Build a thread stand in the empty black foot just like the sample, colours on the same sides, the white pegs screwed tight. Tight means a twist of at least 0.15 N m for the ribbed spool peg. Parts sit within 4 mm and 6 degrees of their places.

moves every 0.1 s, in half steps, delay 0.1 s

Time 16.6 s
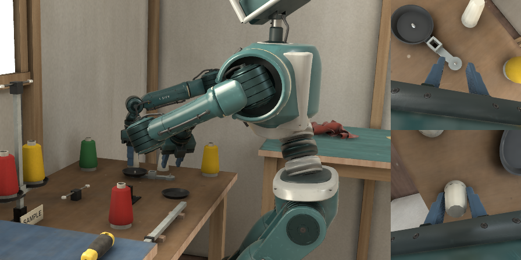C511 R448630742500600500471500404039e520553753 L484618703478582553593500538040e472571603

R507450463500482500500
R511460436500466500500
R513468413500454500500
R517474401501452498500e481484489
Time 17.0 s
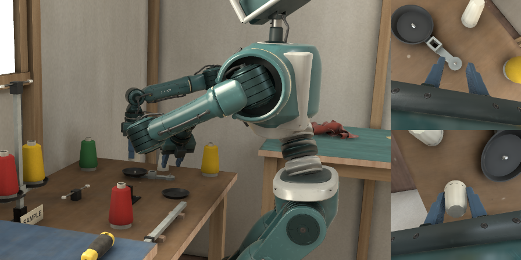C511 R450620734499600500484500401039e520549754 L484618704478582553593500538040e472571603

R515484401501452498500
R512498415498458499500
R509520444498474499500
R504534473
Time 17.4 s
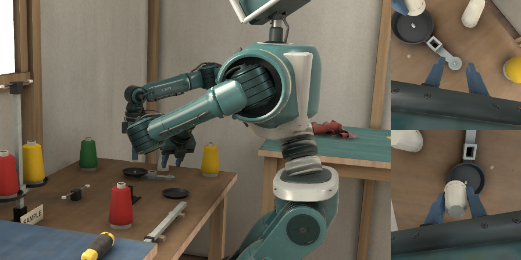C511 R452617713500600500519500402039e516547751 L484618703478582553593500538040e472571603

R501526489500498500500
hold
hold
hold
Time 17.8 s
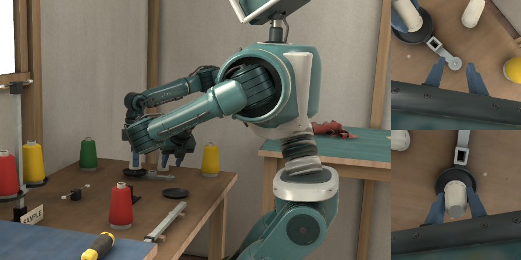C511 R453622710500600500523500403039e515550749 L484618703478582553593500538040e472571603

L498518508500502500480
L497534516
L497540516
L498534513
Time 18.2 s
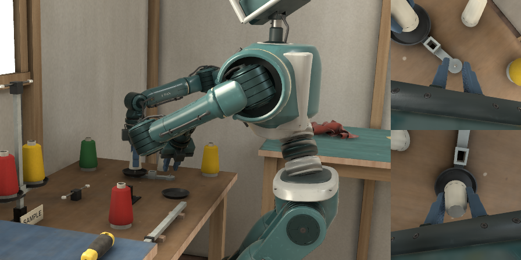C511 R453622710500600500523500403039e515550749 L484623706479582553593500537021e473573604

L499520506
hold
L500500500
L500500500500500500480
hold
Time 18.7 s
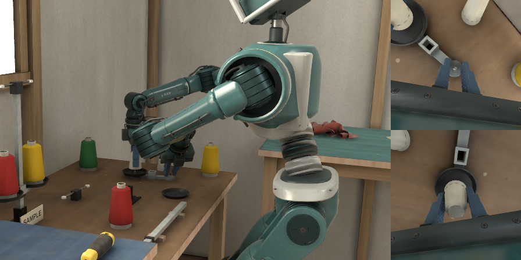C511 R453622710500600500523500403039e515550749 L484627707479582553593500537020e475575605

hold
hold
hold
hold
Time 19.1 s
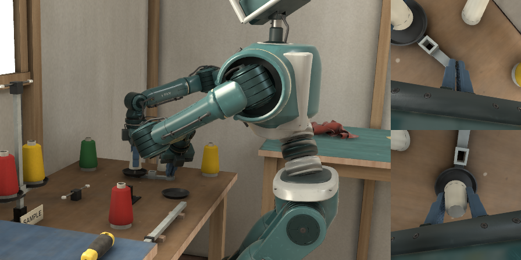C511 R453622710500600500523500403039e515550749 L484627707479582553593500537004e475575605

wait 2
R500504500
R498508499
R498510499
R497508501
R499508502
